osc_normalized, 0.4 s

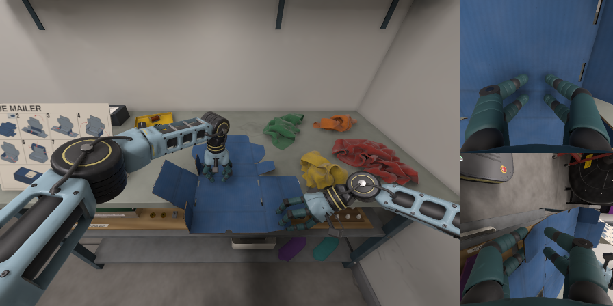R 401 -166 841, -2 74 -67, -1 67 74, 24, tips 19 -20 131, 19 20 131, -19 19 131, -19 -20 131. L 579 44 838, 0 0 -100, -1 100 0, 24, tips 18 20 131, 19 -20 131, -19 -20 131, -19 20 131. Base. Camera 136 -2 1329, 76 0 -65, 0 -100 0

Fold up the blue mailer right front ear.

[-0.002, 0.176, 0.237, 0.000, 0.000, 0.000, 0.57, 0.000, 0.000, 0.000, 0.000, 0.000, 0.000, 0.000, 0.000, 0.000, 0.000, 0.000, 0.000, 0.000, 0.000, 0.000, 0.000, 0.000, 0.000, 0.48, 0.000, 0.000, 0.000, 0.000, 0.000, 0.000, 0.000, 0.000, 0.000, 0.000, 0.000, 0.000, 0.000, 0.000, 0.000]
